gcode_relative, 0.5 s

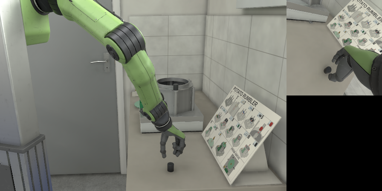R 146 -539 837, -9 8 -99, 73 -67 -12, 42, tips 14 18 124, 24 75 125, 6 76 126, -10 40 66. Base. Camera -751 -714 1360, 91 29 -30, 30 -96 -2

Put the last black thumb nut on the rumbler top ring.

G91 G1 X-0.1 Y0.3 Z-42.9 A0.0 B0.0 C0.0 S42.4
